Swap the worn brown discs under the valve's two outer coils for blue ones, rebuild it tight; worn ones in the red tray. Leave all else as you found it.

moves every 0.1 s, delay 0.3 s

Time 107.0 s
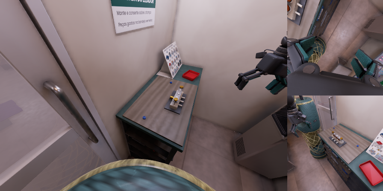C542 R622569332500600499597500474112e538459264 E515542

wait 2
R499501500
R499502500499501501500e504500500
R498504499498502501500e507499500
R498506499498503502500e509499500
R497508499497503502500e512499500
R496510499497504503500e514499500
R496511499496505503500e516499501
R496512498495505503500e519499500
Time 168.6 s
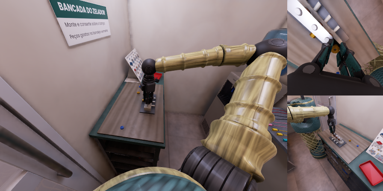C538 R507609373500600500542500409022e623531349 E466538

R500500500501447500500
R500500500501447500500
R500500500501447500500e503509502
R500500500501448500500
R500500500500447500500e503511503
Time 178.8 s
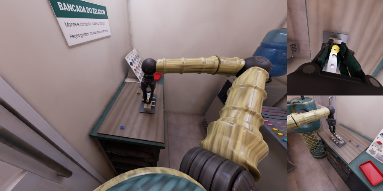C539 R507609373500600500403500522022e626548354 E466538

R500500500501447501500e501508501
R500500500501448501500
R500500500500455500500
R500500500500466500500
R500500500500479500500
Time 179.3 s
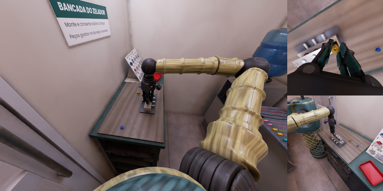C538 R507609373500600500428500431022e626550355 E466538

R500500500500492500515
R500500500500498500500
hold
R500499499
hold
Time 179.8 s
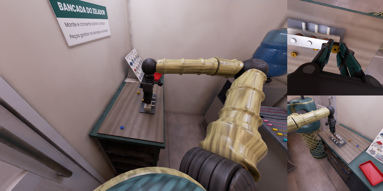C538 R507609373500600500473500404023e626551355 E466538

hold
hold
R499500500500511500500
R499500500500525500500
R499500499500538500500e499499500
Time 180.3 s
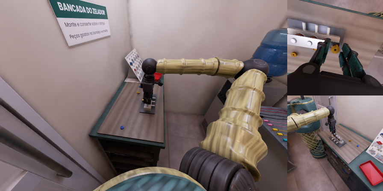C539 R507609373500600500473500404037e626551355 E466538

R500499499500547500500
R500499499500552500500
R500499500499552500500
R499500500499553500500e499498500
R499500500500553500500
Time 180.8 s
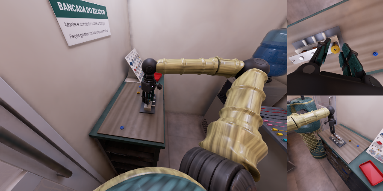C539 R507609373500600500423500437037e626550355 E466538

R500500499500553500500
R500499499499552500500
R499499499499553500500e499495499
R499500500500553499500
R500500500500553499500
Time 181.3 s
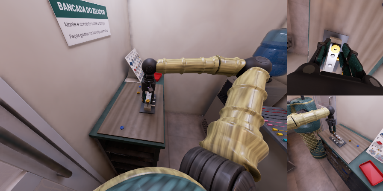C539 R507609373500600500404500529037e626548354 E466538

R500499499500552500500e500498499
R499499499500552500500
R500500500500553500500
R499500500499552500500
R499499499499552500500e500496499
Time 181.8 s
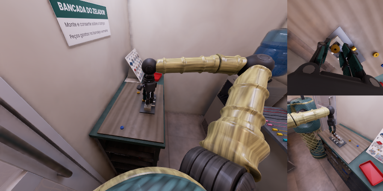C538 R507609373500600500471500596037e626545354 E466538

R500499500500553500500
R500500500500553500500
R499500499500552500500e499493498
R499499499500553500500
R499499500499553500500
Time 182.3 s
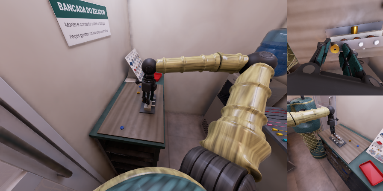C539 R507609373500600500563500578037e625542352 E466538

R500500500499553500500e498493498
R500500499500553500500
R500500499500553500500
R499499499500553500500e498490497
R499499500499552500500
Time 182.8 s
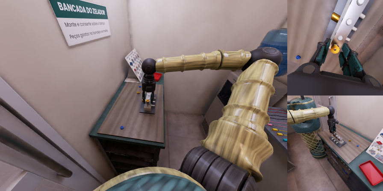C538 R507609373500600500600500491037e625538351 E466538

R500500500499552500500e498491497
R500499500500545500500
R499499499500535500500
R499499499500521500500
R500500500500508500500
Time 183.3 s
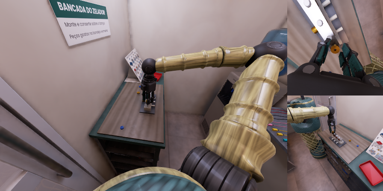C539 R507609373500600500549500413037e624533349 E466538

R500500500
R500500500500500500475
hold
hold
hold
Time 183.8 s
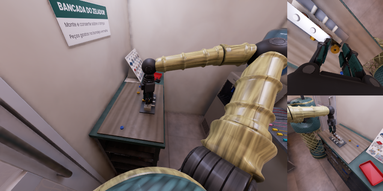C539 R507609373500600500525500403037e623529348 E466538

hold
hold
R499499500500488500500e501506502
R499499500500475500500
R499499499500462500500e503511504
R499499499501453500500
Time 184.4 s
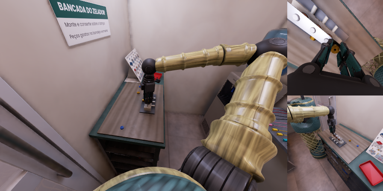C538 R507609373500600500525500403024e623529348 E466538

R499499499501449500500
R500499499500447500500e503512504
R500499499500447501500
R500499499500448501500
R500499499501447500500e502510503
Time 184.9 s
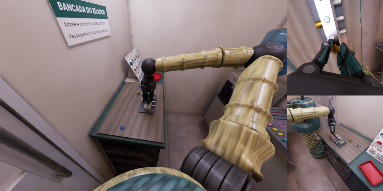C539 R507609373501600500582500443024e623534350 E466538

R500499499501447500500
R500499499500447500500
R500499499500447500500e502508502
R500499499500448500500
R500499499500448500500
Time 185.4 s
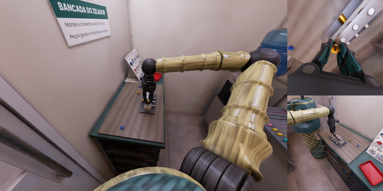C539 R507609373500600500593500537024e625540352 E466538

R500499499501447500500e502509502
R501499499501448500500
R501499500500447500500
R501499500501447500500
R500499500501447500500e501507502
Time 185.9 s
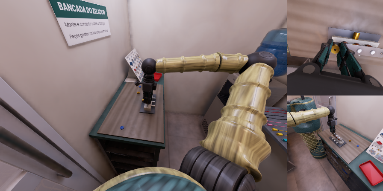C539 R507609373500600500521500598024e625543353 E466538

R501499500501447500500
R501499500501447500500
R501499500501447500500
R501499500501448500500
R501499500501447500500e501507502
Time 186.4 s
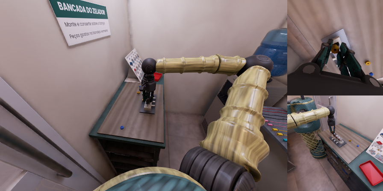C539 R507609373500600499431500572024e626546354 E466538

R500499500501447501500
R500499500501447501500
R500499500501447501500
R500499500501448500500
R500499500500447500500e501506501
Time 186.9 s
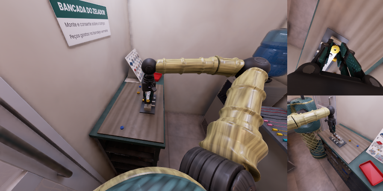C539 R507609373500600500401500483024e626549355 E466538

R500499500500454500500
R500499500501465500500
R500499500500479500500
R500499500500491500513
hold
